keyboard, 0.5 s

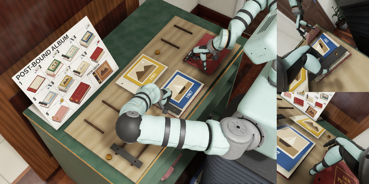R 187 1147 933, -15 97 -20, -80 0 60, 57, tips 13 -8 104, 13 87 104, 6 36 62. L 42 1177 743, 1 100 -2, -59 -1 -81, 14, tips 12 -21 104, 12 -56 106, 6 -38 52. Base. Camera 1226, -5 82 57, 100 6 0

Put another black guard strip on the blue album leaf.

L> d1 f2 w2 x14
